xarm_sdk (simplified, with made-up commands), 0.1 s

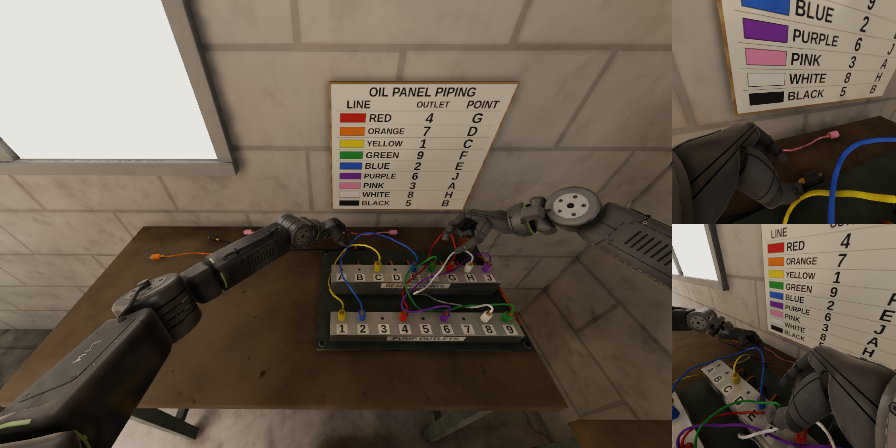R 509 -258 179, -21 58 -79, 95 31 -3, 17, tips 13 19 104, 13 60 105, 5 36 62, -8 34 56, -18 33 50. L 648 -35 46, -5 -69 -72, -100 8 0, 17, tips 13 -19 104, 12 -60 105, 5 -37 62, -8 -34 55, -18 -33 50. Base. Head 0 42. Camera 138 -2 570, 74 0 -67, 0 -100 0
right.set_servo_cartesian([509.0, -258.4, 179.0, -177.9, -38.2, 106.8])
right.set_gripper_position(176)
right.move_thumb(12.6, 18.6, 104.4)
right.move_index(12.6, 59.8, 105.2)
right.move_middle(5.1, 36.0, 61.9)
right.move_ring(-8.4, 34.0, 55.6)
right.move_little(-18.3, 32.9, 50.2)
left.set_servo_cartesian([648.3, -35.2, 45.8, -179.9, -43.8, -94.5])
left.set_gripper_position(178)
left.move_thumb(12.8, -19.0, 104.5)
left.move_index(12.3, -60.4, 105.2)
left.move_middle(5.2, -36.6, 62.2)
left.move_ring(-8.0, -33.9, 55.3)
left.move_little(-18.0, -33.1, 49.6)
base.move(0.0, 0.0, 0.0)
head.move(0.1, 42.0)

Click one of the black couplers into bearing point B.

right.set_gripper_position(178)
right.move_thumb(12.5, 18.8, 104.4)
right.move_index(12.5, 59.2, 105.1)
right.move_middle(5.1, 36.2, 62.2)
right.move_ring(-8.4, 34.0, 55.7)
right.move_little(-17.9, 33.0, 49.5)
left.set_servo_cartesian([649.8, -43.0, 39.8, -180.0, -43.8, -93.9])
left.set_gripper_position(145)
left.move_thumb(12.8, -22.1, 104.5)
left.move_index(13.2, -57.4, 105.2)
left.move_middle(5.1, -36.7, 63.0)
left.move_ring(-8.1, -34.1, 55.1)
left.move_little(-17.7, -33.3, 49.4)
base.move(-0.1, -0.2, 0.0)
